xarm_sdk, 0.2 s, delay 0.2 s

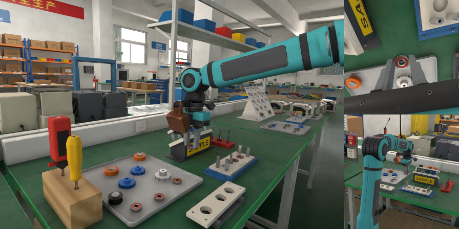R 688 -171 100, 0 1 -100, -94 34 0, 29. Camera 500 513 340, 36 -91 -19, -93 -37 4
arm.set_servo_cartesian([688.3, -171.4, 99.9, -180.0, 0.4, -110.0])
arm.set_gripper_position(221)

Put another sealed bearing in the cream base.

arm.set_servo_cartesian([591.9, -203.3, 97.9, -180.2, 0.1, -110.0])
arm.set_gripper_position(3)
